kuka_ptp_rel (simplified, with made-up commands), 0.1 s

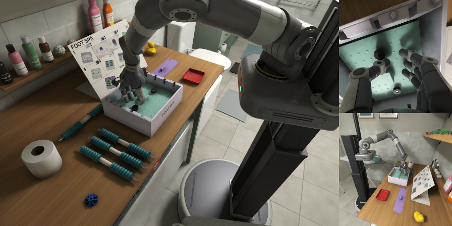R joints -35 65 -50 106 57 52 -30, 592 -46 78, 4 -3 -100, 78 -62 5, 34, tips 0 -26 175, 30 17 178, 0 32 178, -30 30 178. Torso joints 921. Base. Camera 317 683 731, 10 -71 -69, -98 -19 6

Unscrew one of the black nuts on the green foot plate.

PTP_REL {A1 -0.26, A2 0.66, A3 -0.47, A4 -1.05, A5 -0.31, A6 0.88, A7 0.59}
GRIP(37.3)
SET_thumb({thumb_x 0.0, thumb_y -3.2, thumb_z 0.7})
